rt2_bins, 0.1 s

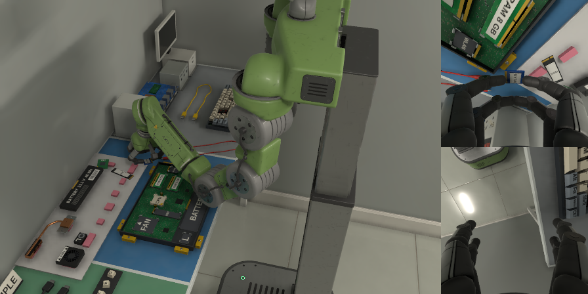R 139 -613 81, 0 0 -100, 96 -27 0, 126, tips 18 -74 147, 18 74 147, -18 74 147, -18 -74 147. L 494 -73 52, 19 -26 -95, 80 60 0, 23, tips 18 19 131, 18 -20 131, -18 -6 129, -18 6 130. Base. Camera -48 1121 1109, 18 -77 -62, -97 -25 2

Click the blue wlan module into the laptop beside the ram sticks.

0 128 128 128 128 128 128 0 128 128 128 128 128 128 128 128 128 128 128 128 124 129 128 128 128 155 238 128 128 128 128 128 128 128 128 128 128 128 128 128 128 128
